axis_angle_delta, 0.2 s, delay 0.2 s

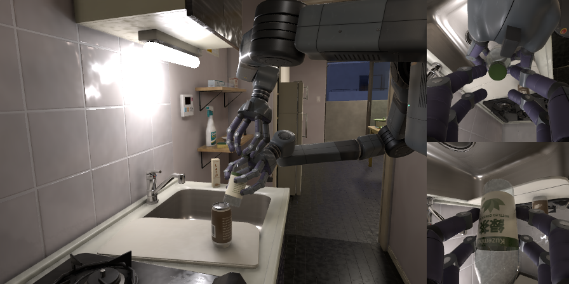R 578 -145 99, 52 75 -40, -82 57 0, 49, tips 22 -34 175, 22 35 175, -22 22 173, -22 -23 173. L 556 -173 204, 24 35 -91, -90 42 -7, 36, tips 22 28 176, 22 -27 176, -22 -27 176, -22 27 176. Camera 352 718 376, 32 -93 -15, -95 -32 -3

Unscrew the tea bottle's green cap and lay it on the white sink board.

right position: 0.0 0.0 0.0; gripper: 3.5; thumb: 0.0 1.0 -0.2; index: 0.1 -1.4 -0.3; middle: 0.0 0.0 0.0; ring: 0.1 0.0 0.0
left position: 0.0 0.0 0.0; gripper: 3.7; thumb: 0.0 0.0 0.0; index: 0.0 -0.1 0.0; middle: 0.0 -0.1 0.0; ring: 0.0 0.1 0.0
